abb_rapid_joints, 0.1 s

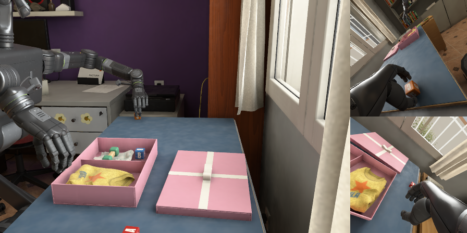R joints 129 77 -118 88 -90 55 -168, 546 -493 164, 0 1 -100, 100 0 0, 34, tips 15 23 124, 21 71 125, 4 71 126, -13 72 122, -28 74 109. L joints 84 82 -93 90 143 -54 -85, 454 374 41, 10 -24 -97, -37 89 -26, 49, tips 15 -15 125, 23 -79 126, 6 -79 125, -10 -40 66, -22 -39 59. Torso joints 183. Base. Camera 967 -1105 469, -20 94 -28, 98 21 -1
T_ROB_R: MoveAbsJ [129.2,77.1,-118.2,88.1,-90.5,54.8,-168.1], vmax, fine, tool0;
T_ROB_R: g_MoveTo 33.9;
T_ROB_R: Set_thumb [15.2,22.5,124.5];
T_ROB_R: Set_index [21.1,71.3,125.3];
T_ROB_R: Set_middle [4.2,71.5,125.6];
T_ROB_R: Set_ring [-12.6,72.2,122.1];
T_ROB_R: Set_little [-27.5,74.1,109.0];
T_ROB_L: MoveAbsJ [84.4,81.8,-92.9,90.4,143.0,-54.3,-85.2], vmax, fine, tool0;
T_ROB_L: g_MoveTo 49.3;
T_ROB_L: Set_thumb [14.8,-14.8,124.6];
T_ROB_L: Set_index [23.4,-78.9,125.6];
T_ROB_L: Set_middle [6.2,-79.3,125.3];
T_ROB_L: Set_ring [-9.8,-40.2,65.6];
T_ROB_L: Set_little [-21.5,-39.2,59.2];
Set_torso [182.9];
Set_base [0.0,0.0,0.0];

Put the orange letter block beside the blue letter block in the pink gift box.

T_ROB_R: Set_thumb [15.2,22.6,124.5];
T_ROB_R: Set_index [21.2,71.7,125.7];
T_ROB_R: Set_middle [4.2,71.0,125.7];
T_ROB_R: Set_ring [-12.6,72.3,122.0];
T_ROB_R: Set_little [-27.8,74.6,109.6];
T_ROB_L: MoveAbsJ [84.3,81.7,-92.8,90.3,143.0,-54.3,-85.1], vmax, fine, tool0;
T_ROB_L: g_MoveTo 37.7;
T_ROB_L: Set_thumb [14.8,-21.7,124.6];
T_ROB_L: Set_index [23.4,-73.7,125.6];
T_ROB_L: Set_middle [6.2,-74.1,125.3];
T_ROB_L: Set_ring [-9.9,-40.2,65.3];
T_ROB_L: Set_little [-21.5,-39.2,58.3];
Set_base [0.1,0.0,0.0];
